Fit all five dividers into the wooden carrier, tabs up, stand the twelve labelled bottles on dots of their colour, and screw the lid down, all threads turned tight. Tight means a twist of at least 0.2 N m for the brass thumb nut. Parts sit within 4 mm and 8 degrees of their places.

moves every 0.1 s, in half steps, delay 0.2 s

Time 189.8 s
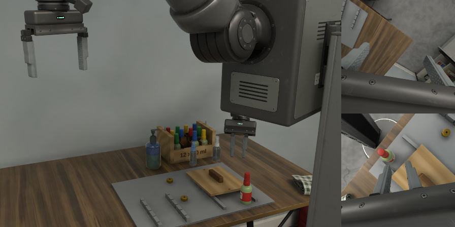C517 R559636551490587451402500520029e604537618 L439541448500600500432500427110e469451394

R520520451498474500500e465534485
R513518471500484500500
R506510488
hold
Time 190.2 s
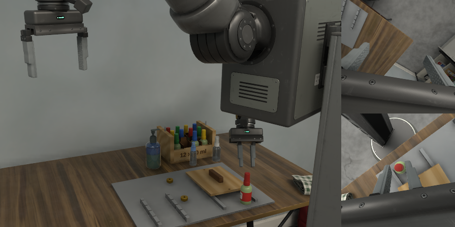C517 R564639539501587450400500498029e596545615 L439541448500600500432500427110e469452394

hold
hold
R500522500
R498544500
R500552500
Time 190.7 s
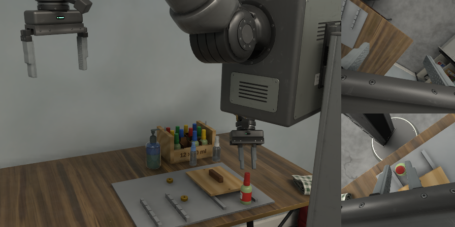C517 R565640538501587450400500496029e595546614 L439541448500600500432500427110e469451394

R500542500
R500524500
hold
R500500500
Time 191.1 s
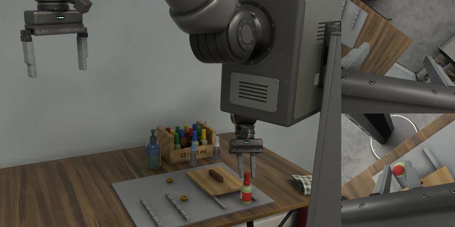C517 R564649538502587450400500496029e595552612 L439541448500600500432500427110e469451394

hold
hold
R500500500500500500486
hold
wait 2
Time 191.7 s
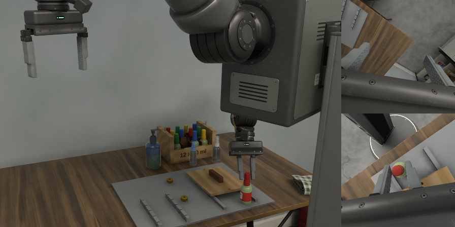C517 R564650538501587450400500496029e594553612 L439541448500600500432500427110e469451394

hold
hold
R500490500500500500494
R500472500
R500448502
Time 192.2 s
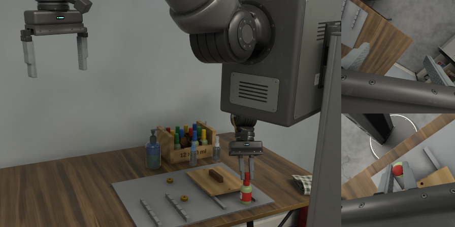C517 R564650538502587450400500496019e594553612 L439541448500600500432500427110e469451394

R498426502500502498500
R491420518500510498500e513436522
R476426545500520500500e531434523
R463444568498530500500e549440522
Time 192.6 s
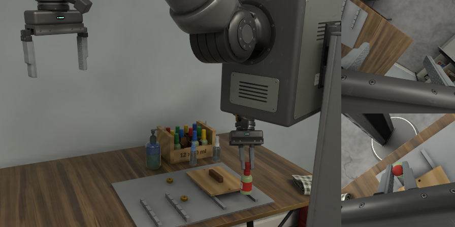C517 R564638539501587450400500498019e595547614 L439541448500600500432500427110e469451394

R457462582498536500500
R455476588500540500500
R453484588500540500500
R453486586500540500500
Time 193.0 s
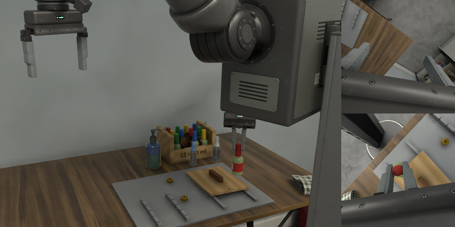C517 R556628553490586451402500520019e603535619 L439541448500600500432500427110e469451394

R453486588502540500500
R453486588502540500500
R453486588500540500500e516486501
R455486590500540500500e512488502
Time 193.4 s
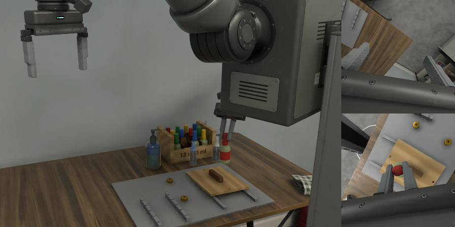C517 R547625571477587456412501547019e612531620 L439541448500600500432500427110e469451394

R455486590502540500500e506488502
R455486590502540500500e500492502
R453484590502540502500
R455486588500538500500
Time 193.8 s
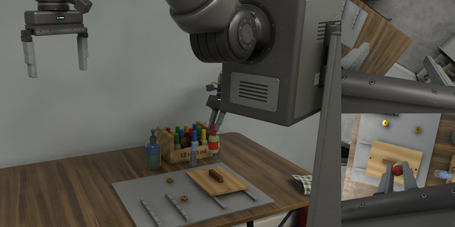C517 R537622590466587464429501570019e614529620 L439541448500600500432500427110e469451394

R455486590500540500500
R455486590500540500500
R457486590502540500500
R458486592502540500500
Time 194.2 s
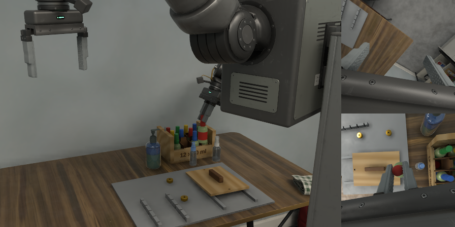C517 R528619608457587475451501587019e613528620 L439541448500600500432500427110e469452394

R457486590502540500500
R457490588502538500500
R461496584502538500500
R469506567500530500500
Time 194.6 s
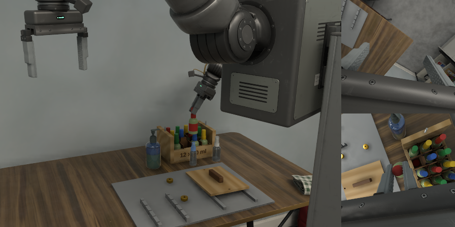C517 R519616627452587488478501597019e608528620 L439541448500600500432500427110e469452394

R480516545500520500500
R491518522
R498510506502504502500
hold
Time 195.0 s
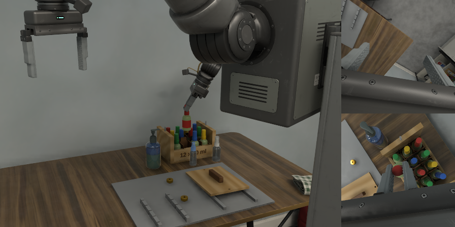C517 R513618639451587497496501600019e600530619 L439541448500600500432500427110e469452394

hold
hold
R498520500
R498542498
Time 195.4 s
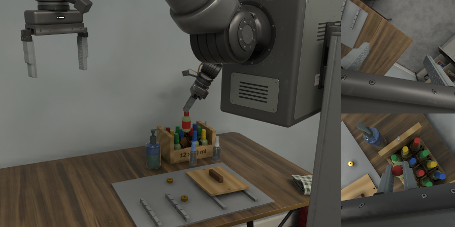C517 R513619640450586499497500600019e600532619 L439541448500600500432500427110e469452394

R500550498
R500544500502500500500
R502538500
R502532498
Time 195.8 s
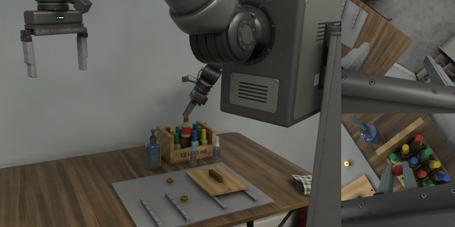C517 R513626640450587499497500600019e599536618 L439541448500600500432500427110e469452394

R502532500
R500538498
R500550500
R500560500
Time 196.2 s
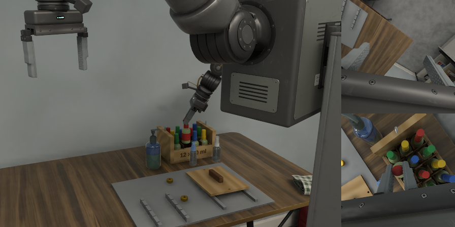C517 R513634640450587499497499600019e597540616 L439541448500600500432500427110e469452394

R500560500
R502552500
R502534500
R502522500
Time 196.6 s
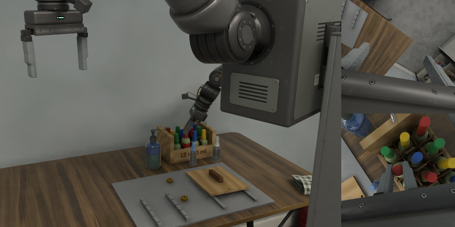C517 R513646639450587499497500600019e592548613 L439541448500600500432500427110e469452394

hold
R500504498
hold
hold
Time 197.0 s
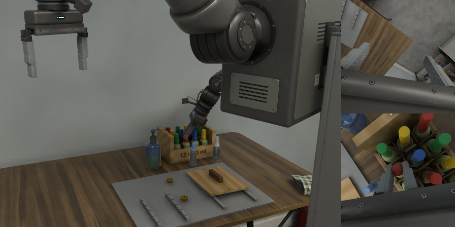C517 R513649639450587499497499600019e591552611 L439541448500600500432500427110e469452394

R500500500500500500500
hold
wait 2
R500500500500500500510
hold
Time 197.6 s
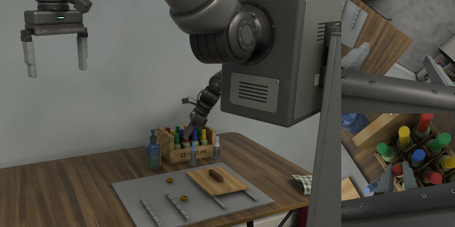C517 R513650639450586499497499600019e591552612 L439541448500600500432500427110e469452394

hold
hold
R500492500
R500472500
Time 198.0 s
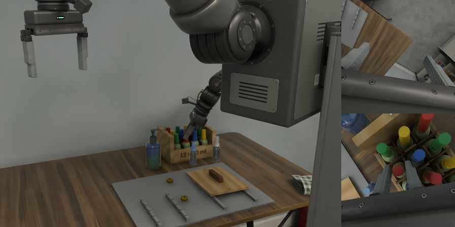C517 R513650639450586499497499600029e591552612 L439541448500600500432500427110e469452394

R502446498500500498500
R506418496500504498500
R514404491498508496500
R531408483498518494500
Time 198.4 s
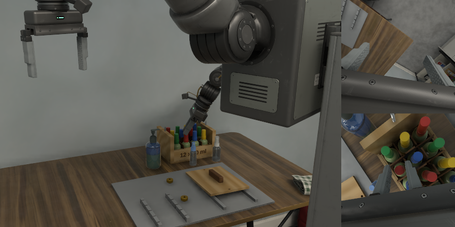C517 R513642639450587500498499600029e593548613 L439541448500600500432500427110e469452394

R549428472500526490500
R563458464500534488500
R566482459498538488500
R568496457496538488500
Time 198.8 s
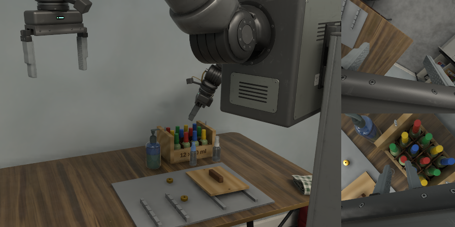C517 R520625635455589506512499599029e604536619 L439541448500600500432500427110e469452395

R568502457495538486500
R568502457493538486500
R568502457494538488500e520490501
R570502457494538488500
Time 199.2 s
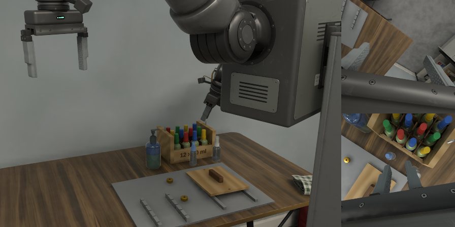C517 R535624626466593515539499592029e614534619 L439541448500600500432500427110e469452395

R568502455492538488500
R566502455492536488500
R562502460492534488500
R549502468492526492500
